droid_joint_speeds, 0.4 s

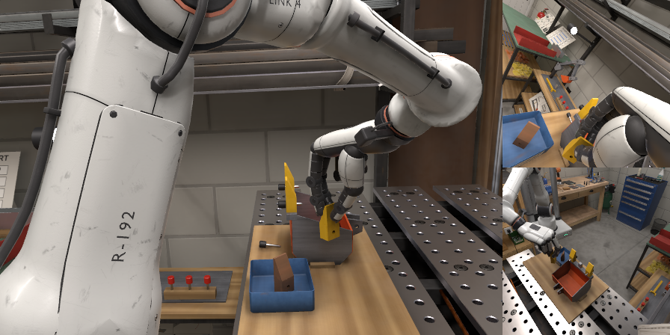R joints 40 13 97 29 85 -128, 584 -192 1112, 20 14 -97, 70 68 24, 6, tips 22 51 176, 33 78 178, 9 79 177, -14 60 80, -31 59 73. Torso joints 513. Base. Camera -135 -185 1373, 95 18 -24, 18 -98 -5

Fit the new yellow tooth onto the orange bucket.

[-0.11, -0.40, 0.33, 0.36, -0.77, 0.77, 1.00, 0.000, 0.000, 0.000, 0.000, 0.000, 0.000, 0.000, 0.000, 0.000, 0.000, 0.000, 0.000, 0.000, 0.000, 0.000, 0.000, 0.000, 0.000, 0.000]
